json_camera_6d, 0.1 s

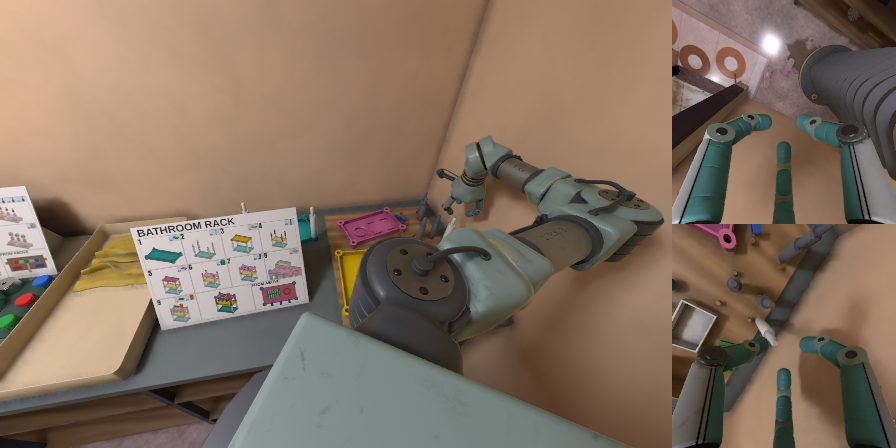R 409 -52 781, 20 49 85, 94 -34 -3, 42, tips 0 -29 147, 25 15 146, -25 14 147. L -383 420 17, 0 74 68, 39 -62 68, 34, tips 0 25 146, 21 -12 147, -21 -12 147. Base. Head -67 43. Camera 682, 0 -73 -68
{"right": {"position": [0.409, -0.052, 0.781], "rotation": [-0.274, -0.805, 0.527, 0.940, -0.339, -0.029], "gripper": 0.042, "thumb": [0.000, -0.029, 0.147], "index": [0.025, 0.015, 0.146], "middle": [-0.025, 0.014, 0.147]}, "left": {"position": [-0.383, 0.420, 0.017], "rotation": [-0.920, -0.265, 0.290, 0.393, -0.624, 0.675], "gripper": 0.034, "thumb": [0.000, 0.025, 0.146], "index": [0.021, -0.012, 0.147], "middle": [-0.021, -0.012, 0.147]}, "base": [0.000, 0.000, 0.000], "head": [-1.166, 0.745]}

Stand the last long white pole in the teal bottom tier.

{"right": {"position": [0.408, -0.050, 0.783], "rotation": [-0.274, -0.805, 0.526, 0.940, -0.339, -0.030], "gripper": 0.042, "thumb": [0.000, -0.029, 0.147], "index": [0.026, 0.014, 0.146], "middle": [-0.025, 0.015, 0.147]}, "left": {"position": [-0.383, 0.420, 0.017], "rotation": [-0.920, -0.265, 0.291, 0.393, -0.624, 0.675], "gripper": 0.034, "thumb": [0.000, 0.025, 0.147], "index": [0.022, -0.012, 0.147], "middle": [-0.022, -0.012, 0.147]}, "base": [0.000, 0.000, 0.000], "head": [-1.165, 0.745]}
